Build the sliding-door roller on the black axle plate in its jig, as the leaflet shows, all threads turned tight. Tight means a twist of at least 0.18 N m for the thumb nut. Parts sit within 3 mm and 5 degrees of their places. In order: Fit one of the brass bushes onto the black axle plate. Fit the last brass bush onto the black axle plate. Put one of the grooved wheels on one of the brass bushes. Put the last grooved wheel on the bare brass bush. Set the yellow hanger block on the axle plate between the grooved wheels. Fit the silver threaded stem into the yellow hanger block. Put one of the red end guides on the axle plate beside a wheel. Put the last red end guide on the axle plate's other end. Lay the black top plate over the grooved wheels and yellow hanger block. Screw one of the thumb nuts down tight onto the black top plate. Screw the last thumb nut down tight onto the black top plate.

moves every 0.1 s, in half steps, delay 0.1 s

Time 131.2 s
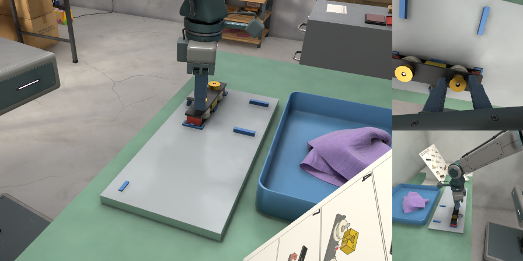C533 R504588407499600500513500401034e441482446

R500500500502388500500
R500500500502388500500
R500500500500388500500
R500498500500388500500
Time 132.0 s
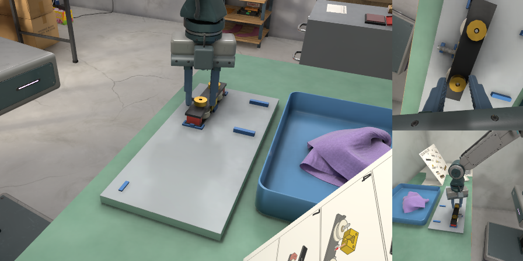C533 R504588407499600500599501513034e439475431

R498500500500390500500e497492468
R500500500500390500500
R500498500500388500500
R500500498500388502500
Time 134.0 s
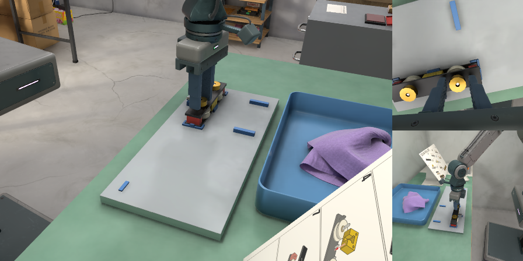C533 R504587408499600500469500405034e436477388

R498500500502438500500
R500500500500472500500
R500500500
hold
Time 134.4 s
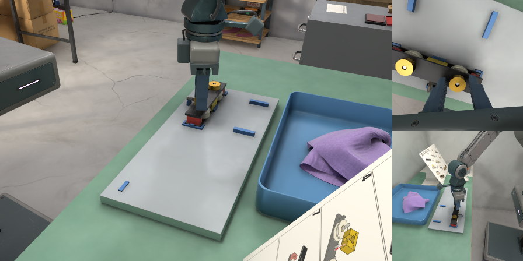C533 R504587408500600500507500400034e435477386

hold
R500500500500500500477
hold
hold
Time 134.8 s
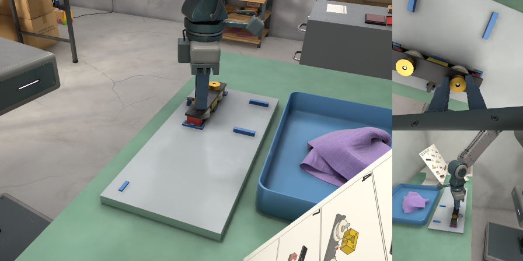C533 R504587408500600500506501400024e435478386

hold
R500500500500516500500
R500502500500546500500
R500502500500578500500
R500502500500602500500
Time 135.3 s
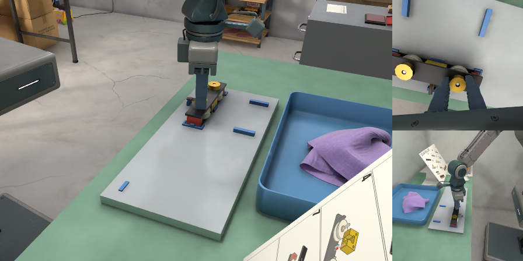C533 R504587408500600501491500400024e436477388

R500504500500614500500
R498504500500618500500
R498502500500620500500
R498502500500620500500
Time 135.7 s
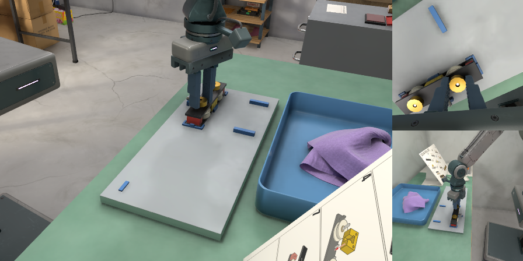C533 R504587408500600500415500447024e436473397

R498502500500618500500
R498502500500618500500
R500502500500620502500
R500502500500620502500
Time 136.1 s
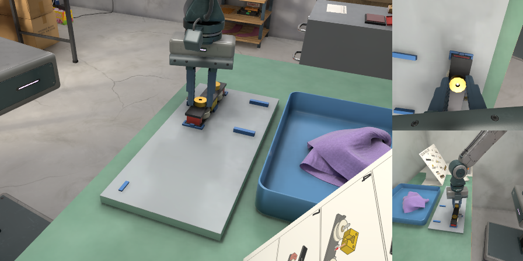C533 R504588407500600500405500532024e436472406

R500502500500620500500
R498502502500618500500e504498548
R500502502500618500500
R500502502500620500500
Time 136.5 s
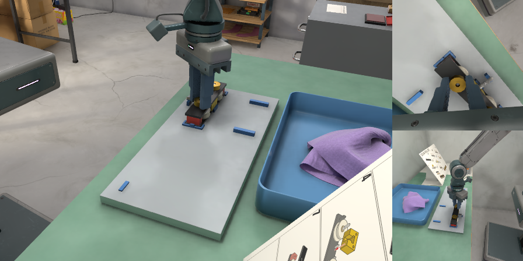C533 R504588408500600500466500594024e437472415

R500502500500620500500
R500502500500618500500
R500502500500618500500
R500502500500620500500
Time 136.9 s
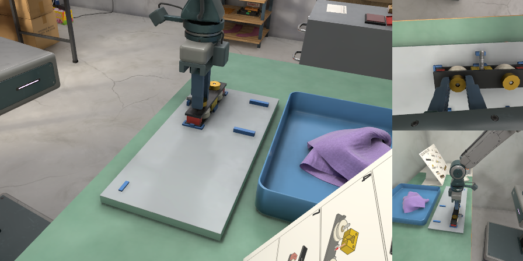C533 R504588408500600500551500586024e438473424

R500502500500620500500
R500502500500618500500
R500502500500618500500
R500502500500620500500e507518545
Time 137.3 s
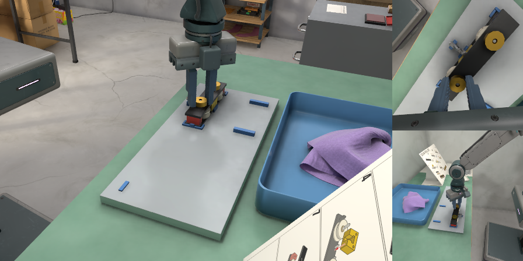C533 R504588408500600500599500514024e439475432

R500502500500620500500
R502502500500618500500
R500502498500618500500
R500502498500620500500
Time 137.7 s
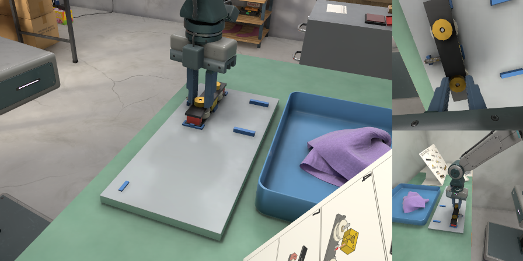C533 R504588407500600500573500432024e440479441

R500502498500620502500
R500502498500618502500e509532543
R500502500500610500500
R500502500498596500500
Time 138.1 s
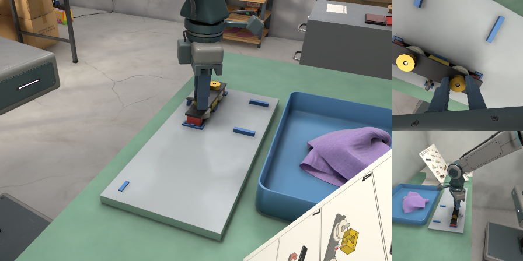C533 R504588407499600500505500400024e441483447

R498502500500566500500
R500502500500530500500
hold
hold
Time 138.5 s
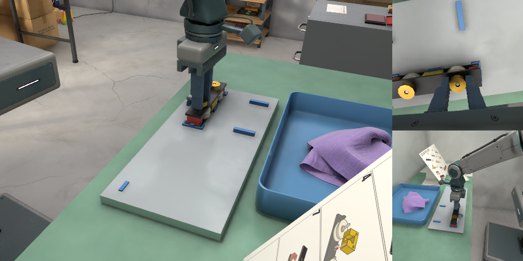C533 R504588407500600500456500410024e442487452

R500502498500500502510
hold
hold
R498500500
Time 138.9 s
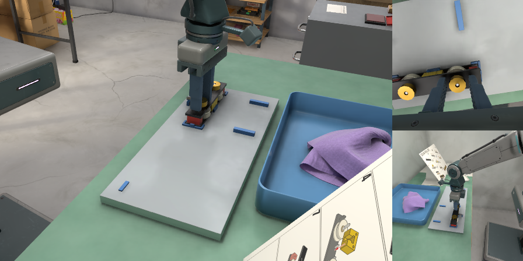C533 R504588407499600500456500410034e442487452

R498500500500494500500
R500498500500468500500
R500496500500438500500
R500498500502410500500
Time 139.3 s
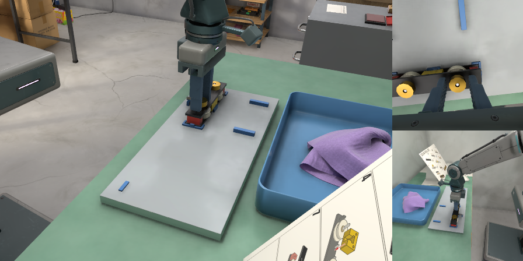C533 R504588407499600500471499404034e441485450

R500500500502392500500
R500498498500384498500
R500498500500382498500
R498500500500380500500e495480466
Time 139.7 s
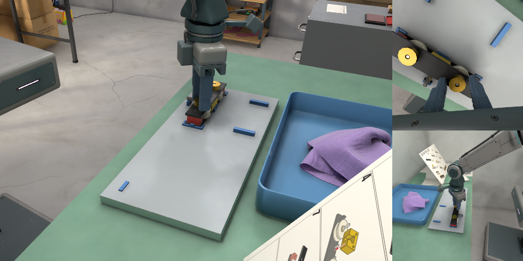C533 R504588407500600500549500413034e440479442

R500500500500380500500
R500500500500382500500
R500500500500382500500
R500500500500382500500
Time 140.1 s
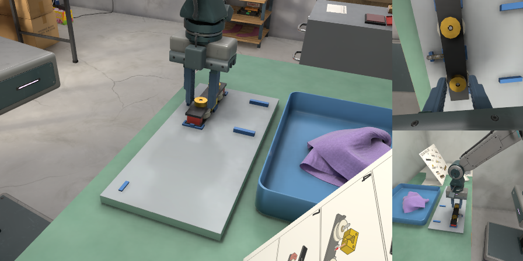C533 R504588407500600499598500483034e439475434

R500498500500382500500
R500498500500380502500
R500500500500380502500
R500500500502382500500
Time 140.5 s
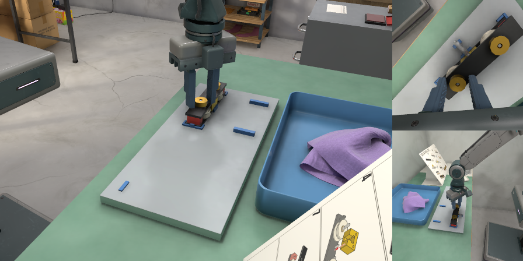C533 R504588408500600500582501557034e438473427

R498500500502382500500
R498500498500382500500
R500500500500382500500e497498468
R500500500500382500500
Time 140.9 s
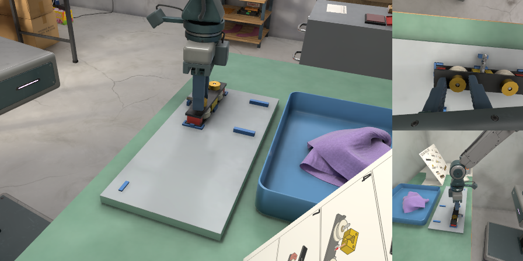C533 R504588408500600500497500600034e437472416

R500500500500382500500
R500500498500382500500
R500500498500380500500
R500500500500380500500
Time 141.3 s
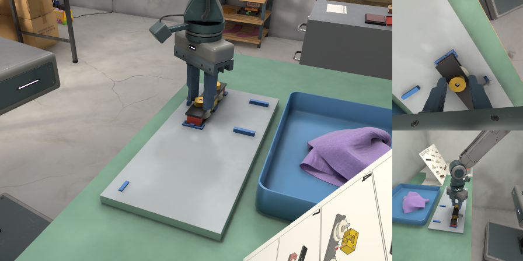C533 R504588408500600500421500561034e437472407

R500500500500382500500
R500500500500382500500
R498500500500382500500
R500500500500382500500
